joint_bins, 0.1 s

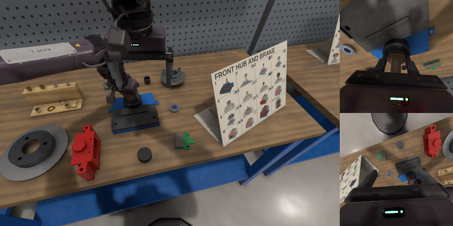R joints 159 -8 -134 90 -27 68 -159, 439 65 329, 0 0 -100, 0 100 0, 110. L joints 102 33 -116 79 -55 3 122, 646 175 79, 33 -10 -94, 29 96 0, 51. Torso joints 726. Base. Head 0 50. Camera 133 2 582, 63 0 -77, 0 -100 0

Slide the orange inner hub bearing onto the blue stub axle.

128 128 128 128 128 128 128 255 128 128 128 128 128 128 128 95 128 128 128 128 128 128
